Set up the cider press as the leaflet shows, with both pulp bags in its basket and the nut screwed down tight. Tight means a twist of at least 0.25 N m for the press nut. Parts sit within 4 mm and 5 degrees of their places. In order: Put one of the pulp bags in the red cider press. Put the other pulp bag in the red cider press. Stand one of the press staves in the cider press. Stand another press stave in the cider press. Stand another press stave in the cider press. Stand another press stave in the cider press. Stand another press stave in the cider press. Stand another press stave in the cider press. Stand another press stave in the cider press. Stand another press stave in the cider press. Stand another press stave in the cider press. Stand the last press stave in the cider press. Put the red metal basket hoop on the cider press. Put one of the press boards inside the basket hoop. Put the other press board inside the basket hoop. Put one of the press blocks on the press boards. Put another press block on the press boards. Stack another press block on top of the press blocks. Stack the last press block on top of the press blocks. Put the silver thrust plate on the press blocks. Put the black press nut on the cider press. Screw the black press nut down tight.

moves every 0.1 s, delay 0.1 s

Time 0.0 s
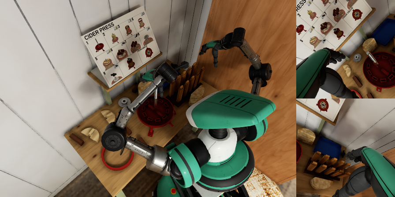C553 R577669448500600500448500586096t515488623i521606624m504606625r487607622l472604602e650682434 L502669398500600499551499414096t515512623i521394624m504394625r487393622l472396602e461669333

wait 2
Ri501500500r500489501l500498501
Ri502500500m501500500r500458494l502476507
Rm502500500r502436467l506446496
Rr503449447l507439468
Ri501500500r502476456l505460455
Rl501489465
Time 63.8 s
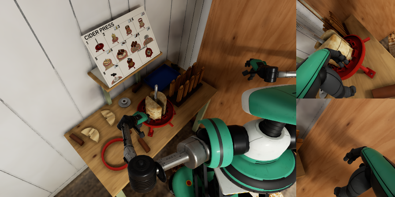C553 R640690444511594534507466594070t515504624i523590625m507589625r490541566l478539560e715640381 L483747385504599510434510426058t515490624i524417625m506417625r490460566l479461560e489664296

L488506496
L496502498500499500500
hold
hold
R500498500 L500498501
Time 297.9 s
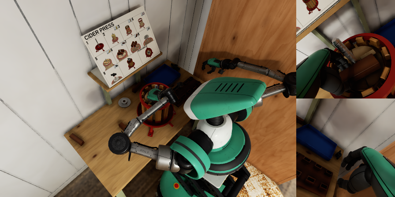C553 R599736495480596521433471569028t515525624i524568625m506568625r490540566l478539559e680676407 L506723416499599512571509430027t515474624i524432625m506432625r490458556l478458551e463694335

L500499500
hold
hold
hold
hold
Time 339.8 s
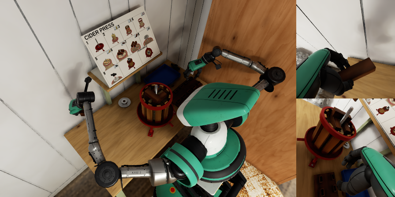C553 R563716458491600500402491485039t515519625i524573625m506574626r490541566l478539560e665684427 L409703391514596522598490485027t515475624i524433625m506432625r490458556l478458551e455686303

L527469512500520500500
L527469513500520500500
L528471513500520500500
L530472514500520500500
L532473514500520500500
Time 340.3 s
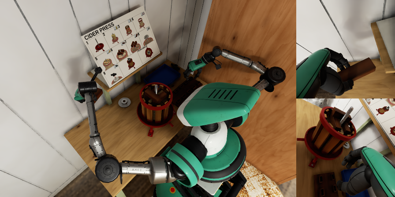C553 R563716458491600500402491485039t515519625i524573625m506574626r490541566l478539560e665684427 L423688397520597516587490452027t515475624i524433625m506432625r490458556l478458551e455681308

L533475515500520499500
L533477516500520499500e504489516
L535479517500520500500e505488516
L536481518501520500500e505489517
L538485519501520500500
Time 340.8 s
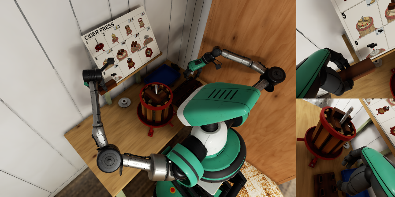C553 R563716458491600500402491485039t515519625i524573625m506574626r490541566l478539560e665685427 L440676406525597508564489424027t515475624i524433625m506432625r490458556l478458551e457676317

L539487520500520500500
L540490520500520500500
L541492521500520500500
L541496521500520500500
L542499522500520500500e508497523
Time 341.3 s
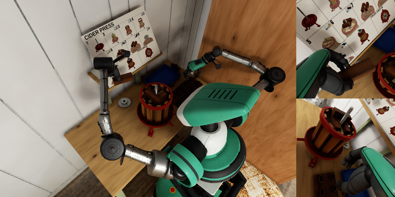C553 R563716458491600500402491485039t515519625i524573625m506574626r490541566l478539560e665685427 L462670417526597498531490405027t515475624i524433625m506432625r490458556l478458551e460673329

L543502522501520499500e508497523
L543505523501519499500
L543509523500519500500
L542512522500520500500
L541516521500520500500
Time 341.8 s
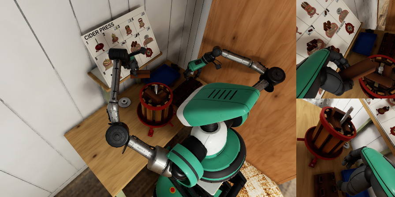C553 R563716458491600500402491485039t515519625i524573625m506574626r490541566l478539560e665685427 L482673427524597490500490401027t515475624i524433625m506432625r490458556l478458551e465673342

L539519519501520499500
L536523518500520500500e509509522
L533526516500520500500
L530528514500519500500
L522524510500515499500
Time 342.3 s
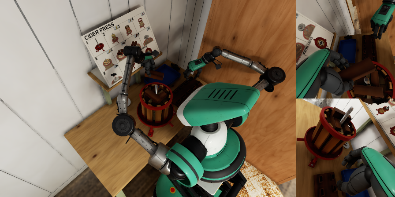C553 R564716458491600500402491485039t515519625i524573625m506574626r490541566l478539560e665685427 L502686437519596481462490408027t515475624i524433625m506432625r490458556l478458551e470679354

L511512505500508499500
hold
L500499499501500500500
L500499499
hold
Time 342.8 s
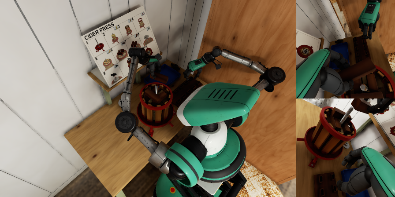C553 R563716458491600500402491485039t515519625i524573625m506574626r490541566l478539560e665685427 L505689438518596481455490411027t515475624i524433625m506432625r490458556l478458551e471681356

L504507501500504500500
L511522504500512500500
L514535504500517500500
L511539502500518500500i498512497m500508498r500499500
L507535500500516500500e501517506
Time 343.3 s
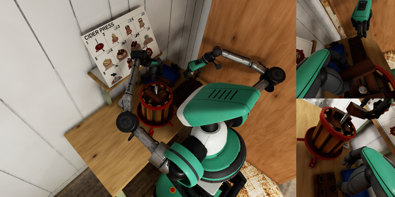C553 R564716458491600500402491485039t515519625i524573625m506574626r490541566l478539560e665685427 L509701439513597478438491422027t515475624i524433625m506432625r490458556l478458551e472688359

L503528498499513500500
L501517497500508500500
L500509498
hold
hold
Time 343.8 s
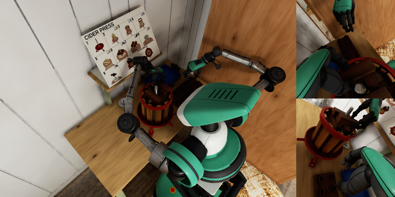C553 R563716458491600500402491485039t515519625i524573625m506574626r490541566l478539560e665684427 L510710438511596476429490430027t515475624i523433625m506432625r490457556l478458551e472692360

hold
L495502496501500497500
L490506494502500495500
L490510494502500495500
L495510497
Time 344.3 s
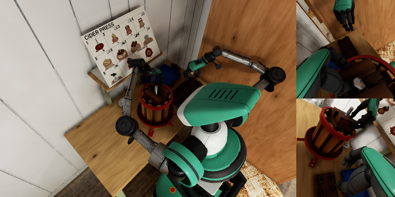C553 R563716458491600500402491485039t515519625i524573625m506574626r490541566l478539560e665684427 L507713437516596478429496430027t515475624i523433625m506432625r490457556l478458551e469696357

L499507499
hold
hold
hold
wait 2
L500500499501500500500
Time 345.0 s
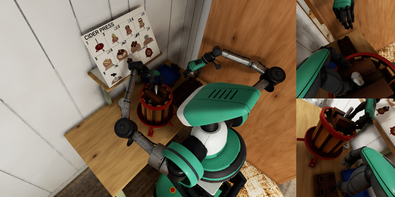C553 R563716458491600500402491485039t515519625i524573625m506574626r490541566l478539560e665684427 L507714437516596478429496430027t515475624i523433625m506432625r490457556l478458551e468697356

L500500499502500500500
L500502499502500500500
L500504499
L500506499
L500505500
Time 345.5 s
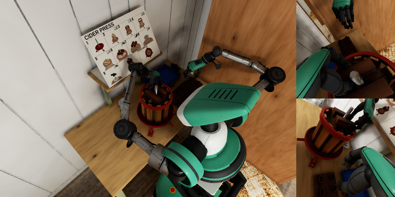C553 R563716458491600500402491485039t515519625i524573625m506574626r490541566l478539560e665684427 L507715436516597480429497430027t515475624i523433625m506432625r490457556l478458551e467699355

L500504500
L500499500
hold
hold
hold
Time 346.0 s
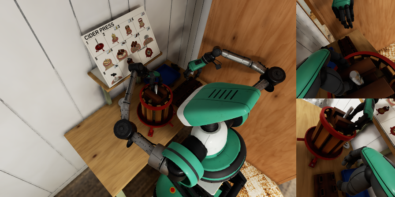C553 R563716458491600499402491485039t515519625i524573625m506574626r490541566l478539560e665684427 L507716437516597480429497430027t515474624i523433626m506432625r490457556l478458551e467699355

hold
hold
Lt501490498i499507498m500504498
Lt500499500i500501500m500501500
Lt500501500i500499500m500499500
Lt500501500i500498500m500498500
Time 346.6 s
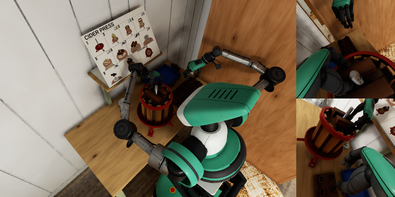C553 R563716458491600500402491485039t515519625i524573625m506574626r490541566l478539560e665684427 L507715437516597480429497430030t515477624i523431626m506431625r490457556l478458551e467699355

Lt500501500i500498500m500498500
Lt500502500i500497500m500497500
Lt500504500i500496500m500496500
Lt500503500i500496500r500501501l500501501
Lr500502504
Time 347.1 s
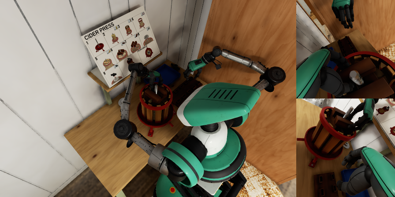C553 R563716458491600500402491485039t515519625i524573625m506574626r490541566l478539560e665684427 L507715437516597480429497430038t515480624i523427626m506427625r490457556l478459551e467699355

Li500499500r500501503l500501504
L500499499r500501507
L500496499l501501506
L500493499
L501491500r500500502l501501504
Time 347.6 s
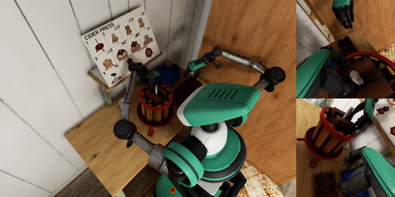C553 R563716458491600500402491485039t515519625i524573625m506574626r490541566l478539560e665684427 L507714436516597480429497430039t515480624i523426626m506426625r490459564l479461558e467698355

L501488500r500500502
L500485500
L500486500
L500492499
L500497499
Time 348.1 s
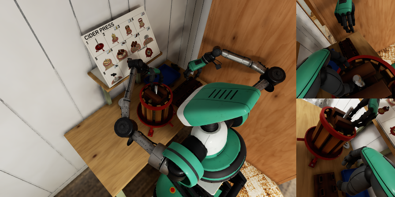C553 R564716458491600500402491485039t515519625i524573625m506574626r490541566l478539560e665684427 L507708436516597480429497430039t515480624i523426626m506426625r490459566l479461559e468695357

hold
hold
L495501500501497500500t500505500i500496500m500495500
L489501499501495500500t500510500i500490500m500490500
L481499495502492500500
L474495491502490500500
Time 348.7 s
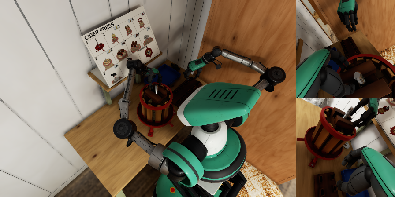C553 R564716458491600499402491485039t515519625i524573625m506574626r490541566l478539560e665684427 L501708435517597483435499424057t515489624i523417626m506417625r490459566l479461559e466696354

L464489486503486500500
L458485481504483500500e480497463
L454484476505481500500e479497456
L455486473504480500500e482499456
L458491473504480501500e486502457
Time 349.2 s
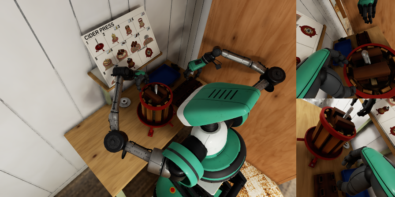C553 R563716458491600499402491485039t515519625i524573625m506574626r490541566l478539560e665685427 L482702426520598495458504409059t515490624i523416626m506416625r490459566l479461559e457696335

L463497473503481501500e489503457
L471506475503484502500
L480516477502486502500
L489527480501487503500
L495537482500488503500
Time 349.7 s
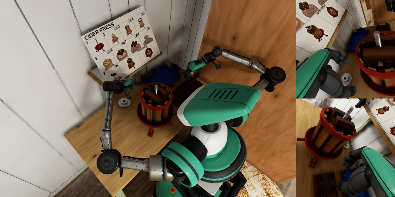C553 R563716458491600499402491485039t515519625i524573625m506574626r490541566l478539560e665684427 L469709413516599505488507401059t515490624i523416626m506416625r490459566l479461559e453700314

L502547485499490503500
L506553488499492503500e502514471
L508557492499493503500e503513477
L508557495499494503500
L506558500499495503500
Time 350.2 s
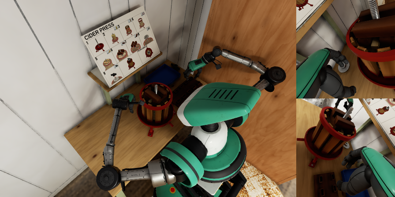C553 R564716458491600500402491485039t515519625i524573625m506574626r490541566l478539560e665684427 L471734409511599505500506400059t515490624i523416626m506416625r490459566l479461559e454707301

L502558504498496503500
L495555508499496502500
L486549512499495502500
L476541517500495501500e500512512
L468532522501495501500
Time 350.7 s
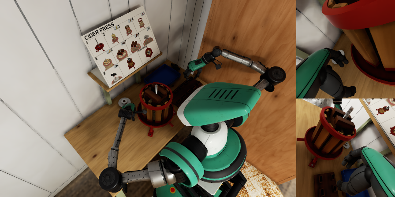C553 R563716458491600500402491485039t515519625i524573625m506574626r490541566l478539560e665684427 L467760413507600504507503400059t515490624i523416626m506416625r490459566l479461559e454716304

L461524528501495501500
L459518534501495501500
L460514540501494501500
L465511544501494502500
L473508550500494502500e509501553
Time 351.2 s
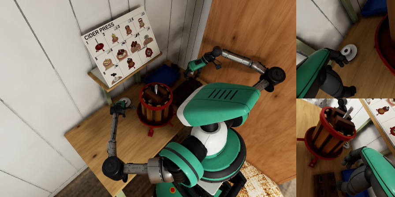C553 R563716458491600500402491485039t515519625i524573625m506574626r490541566l478539560e665684427 L448771431506600505516504401059t515490624i523416626m506416625r490459566l479461559e456721321

L483507554499494503500e514497559
L495506556498494503500
L504506553498495504500
L510505544498496504500
L511504533498496503500
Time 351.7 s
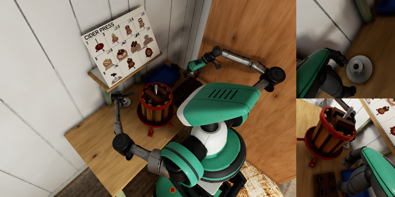C553 R564716458491600500402491485039t515519625i524573625m506574626r490541566l478539560e665684427 L445776456501600501525501403059t515490624i523416626m506416625r490459566l479461559e466720350

L507501519
hold
hold
hold
L501510498
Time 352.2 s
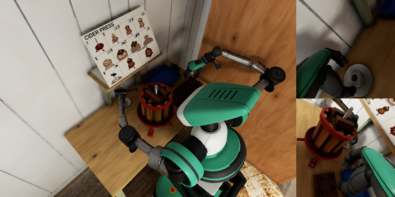C553 R563716458491600500402491485039t515519625i524573625m506574626r490541566l478539560e665684427 L446776461500600500527500404059t515490624i523416626m506416625r490459566l479461559e470719356

L502521497500501501500
L501526498
L500521500
L500513500
hold
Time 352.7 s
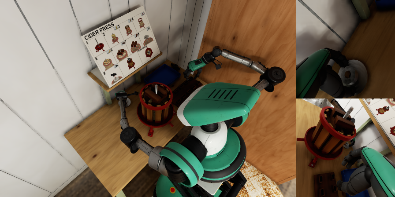C553 R563716458491600500402491485039t515519625i524573625m506574626r490541566l478539560e665684427 L447786460499600500526500403059t515490624i523416626m506416625r490459566l479461559e472723356

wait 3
L500500500t500496500i500502500m500503500
Lt500493500i500504500m500505500
Lm500505500
Lt500495500i500504500m500505500
Lt500496500i500505500m500505500
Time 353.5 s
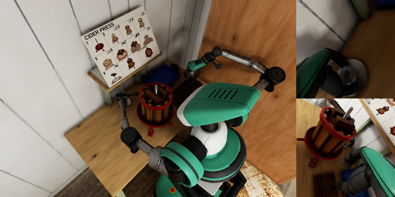C553 R563716458491600500402491485039t515519625i524573625m506574626r490541566l478539560e665684427 L447786460499600500526500403049t515484624i523420626m506421625r490459566l479461559e472723356

Li500505500m500505500
Lt500497500i500506500m500505500
Lt500501500i500506500m500501500
Li500503500
Lt501484497i500508498m500508498r500500499l500500499
Lt503468491i499516496m500516495r500500497l500500497
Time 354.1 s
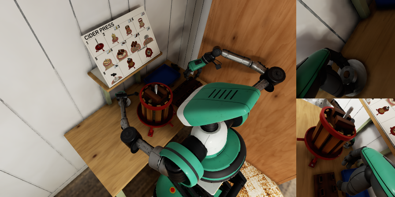C553 R563716458491600500402491485039t515519625i524573625m506574626r490541566l478539560e665684427 L447786460499600500526500403039t515481624i524427626m506427625r490459566l479461559e472723356

Lt504462487i498519494m499518493l501500497
Lt503470491i498516496m499514495r500500497
L500498499t503470491i498517496m499516495r500500497l501499498
L500492499l500500498
L500486498r500500497l500500498
L498478492501498498500t503467489i497518495m500516494r500500497l500500498
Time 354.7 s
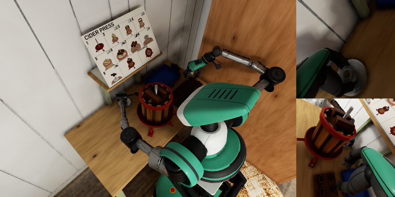C553 R563716458491600499402491485039t515519625i524573625m506574626r490541566l478539560e665684427 L447785460499600500526500403038t515480624i524427625m505428625r490459561l479461555e471723355

L496475482502497496500t503463487i497520494m500518493l500499498e480491476
L493470468503494494500t504459484i497522493m500520492r500499497l500499498e472491461
L492469457504492491500t504458483i498523493m500521491e471493449
L493468451504491490500l500499499e473495442
L494467448504490490500r500499499l500499499e479494441
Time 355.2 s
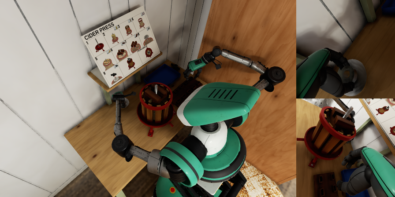C553 R563716458491600499402491485039t515519625i524573625m506574626r490541566l478539560e665684427 L444771444510599506537502407037t515479624i525428625m505428625r490459557l479460552e459720335

L498465449505490490500e484492441
L500462450505489491500e489489443
L505460453505489492500i496523493r499499499e494487448
L509456457504489494500e497485453
L515452464503489496500e500483462
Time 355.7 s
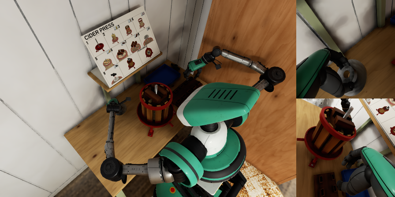C553 R563716458491600499402491485039t515519625i524573625m506574626r490541566l478539560e665684427 L445755422520597517553504415037t515479624i524428625m505428625r490458556l478459551e454714307

L520451471502489498500e500483473
L525447480501489500500e500482486
L529448486499490501500e498483500
L532445493498491503500e496481512
L535447497497492503500e496479526
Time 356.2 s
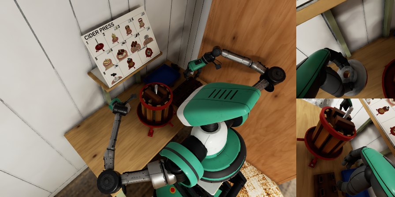C553 R563716458491600499402491485039t515519625i524573625m506574626r490541566l478539560e665684427 L458729411516596522569505428037t515479624i524428625m505428625r490457556l478459551e453706301

L536447502496493504500e496477534
L537448505495494505500e499472543
L538450509494495505500e502469548
L539450511494497505500e507465549
L540452513494499505500e513462549
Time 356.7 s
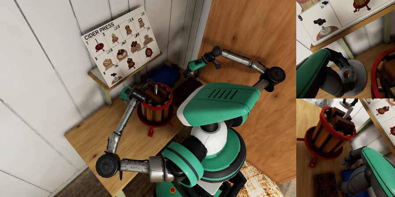C553 R563716458491600500402491485039t515519625i524573625m506574626r490541566l478539560e665684427 L476704414506599515575506434037t515479624i524428625m505428625r490457556l478459551e454692321

L539453515494501506500e519453542
Re500500500 L538457516494506505500e522451531
L535463516495511504500e522458522
L527476513497516502500e514478514
L519489510498518500500e505495507
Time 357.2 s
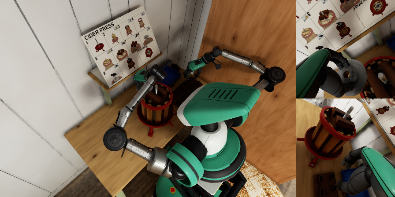C553 R564716458491600500402491485039t515519625i524573625m506574626r490541566l478539560e665684427 L492686421500600506568505427037t515479624i524428625m505428625r490457556l478459551e463672337

L514499508498520499500
L513504507499520499500
L516508506499520500500
L520508506499518501500
L521507506498515502500
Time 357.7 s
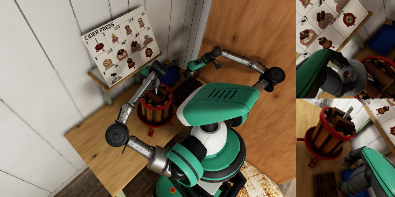C553 R563716458491600500402491485039t515519625i524573625m506574626r490541566l478539560e665685427 L500688425502600503539502408037t515479624i524428625m505428625r490457556l478459551e463676340

L519505505499511502500
L511502503499506501500
hold
L500498499
hold
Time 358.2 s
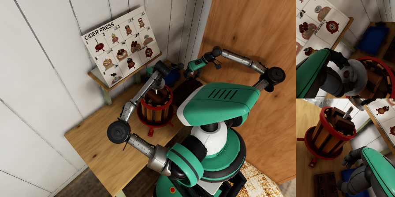C553 R563716458491600500402491485039t515519625i524573625m506574626r490541566l478539560e665685427 L506690427500600500526501403037t515479624i524428625m505428625r490457556l478459551e464677342

L500499500
L500505502
L499511503500500499500
L499509502
hold
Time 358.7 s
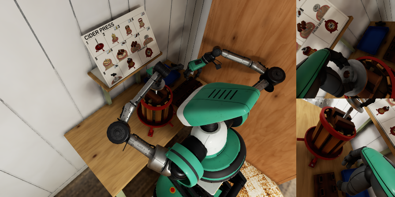C553 R563716458491600499402491485039t515519625i524573625m506574626r490541566l478539560e665685427 L506694428501600500526500404037t515479624i524428625m505428625r490457556l478459551e463679342

hold
hold
hold
hold
L500498499
hold
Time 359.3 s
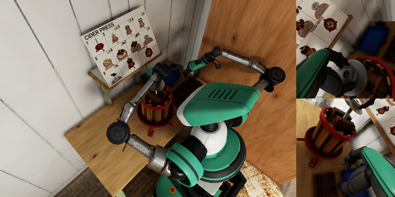C553 R563716458491600500402491485039t515519625i524573625m506574626r490541566l478539560e665685427 L506694427501600501526500404037t515479624i524428625m505428625r490457556l478459551e463679342

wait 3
L500499500499501500500
L500501500
L500503500
L500503499
L500503499
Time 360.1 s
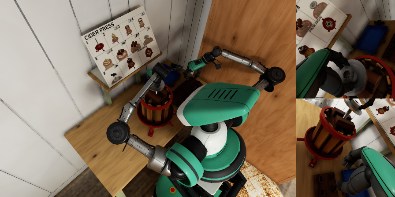C553 R563716458491600499402491485039t515519625i524573625m506574626r490541566l478539560e665685427 L505696428501600500526499403037t515479624i524428625m505428625r490457556l478459551e463680342

L501504499
L501505500
L501504500
L500504500e499499497
L500504499
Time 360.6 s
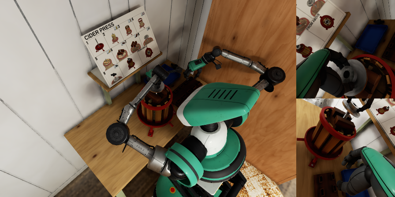C553 R563716458491600499402491485039t515519625i524573625m506574626r490541566l478539560e665684427 L506699428501600500525499403037t515479624i524428625m505428625r490457556l478459551e462681342

L500504499
L500504499
L500504500
L500504500
L500504499
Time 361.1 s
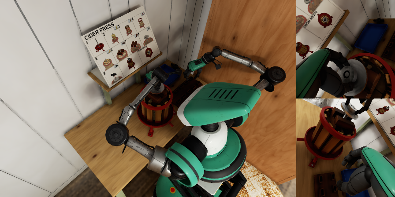C553 R563716458491600499402491485039t515519625i524573625m506574626r490541566l478539560e665684427 L506702428501600500525499403037t515480624i524428625m505428625r490457556l478459551e461682341

L500503499
L500504500
L500504500
L500504499
L500504499
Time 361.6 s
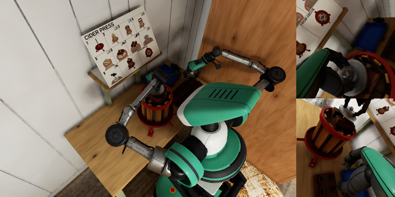C553 R563716458491600500402491485039t515519625i524573625m506574626r490541566l478539560e665684427 L506705428501600500525499403037t515480624i524428625m505428625r490457556l478459551e461684341

L500504500
L500504500
L500504500t503458483i496524493m501521492
L500504500
L500504499
